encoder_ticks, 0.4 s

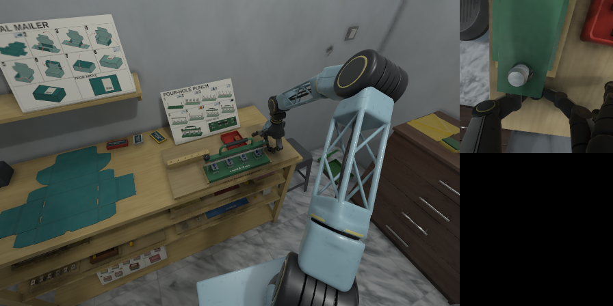R joints 42 52 33 90 -35 48 -11, 758 -246 842, 1 0 -100, 96 28 1, 28, tips 0 -27 175, 30 124 157, 0 24 178, -30 121 160. Torso joints 482. Camera 18 182 1635, 68 -18 -71, -25 -97 0
2520,2641,2426,3077,1648,2592,1928,28,0,-27,175,30,124,157,0,24,178,-30,121,160,482

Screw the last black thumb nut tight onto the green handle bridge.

2521,2638,2427,3077,1649,2595,1927,9,0,-19,174,30,119,161,0,10,174,-30,121,160,482
